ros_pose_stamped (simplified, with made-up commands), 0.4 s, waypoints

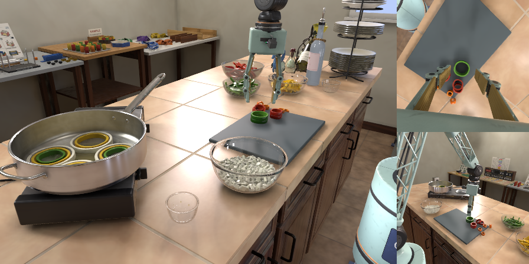R -30 -569 116, 2 0 -100, 51 -86 1, 82. Base. Camera 1004 -106 493, -73 -53 -43, -59 81 0
pose: {position: {x: -0.0296, y: -0.5694, z: 0.1157}, orientation: {x: 0.964, y: 0.267, z: 0.011, w: 0.003}}
gripper: {position: 0.0819}
base: {forward: 0.0000, left: 0.0000, turn_left: 0.000}

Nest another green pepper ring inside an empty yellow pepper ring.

pose: {position: {x: -0.0351, y: -0.5691, z: 0.1043}, orientation: {x: 0.964, y: 0.267, z: -0.001, w: -0.001}}
base: {forward: -0.0001, left: 0.0000, turn_left: 0.000}
